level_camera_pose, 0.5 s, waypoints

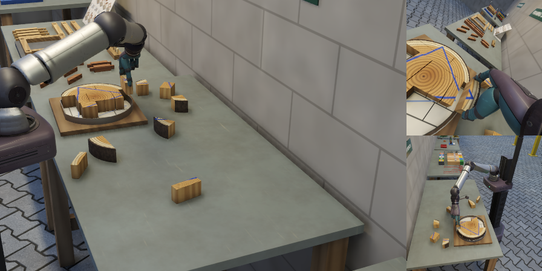R -289 760 2069, -1 100 1, -35 -1 94, 82, tips 15 0 125, 23 98 127, 6 96 125, -10 42 56, -22 41 51. Base. Camera 892, 0 44 90, 100 -1 0
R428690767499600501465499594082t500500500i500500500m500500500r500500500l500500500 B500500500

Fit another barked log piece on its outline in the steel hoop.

R427696768499600501465499594067t501526500i499492502m500485499r499500500
